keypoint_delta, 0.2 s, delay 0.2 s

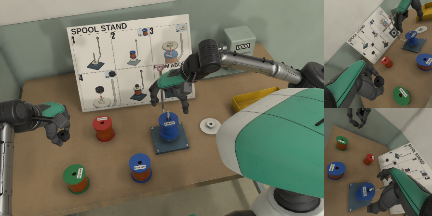R -7 635 625, 1 100 0, -90 1 44, 84, tips 15 -3 125, 24 96 126, 6 96 125, -10 40 66, -21 39 60. L -289 608 500, 1 100 1, -19 1 -98, 15, tips 14 -26 124, 15 -66 125, 6 -45 62, -10 -43 56, -22 -42 51. Base. Camera 795, -3 72 69, 100 5 0

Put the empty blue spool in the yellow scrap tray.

R495515500504501499496500503t500500500i500500500m500500500r500500500l500500500 L500500500503500514498500486t502487497i502513496m500500500r500501500l501500500
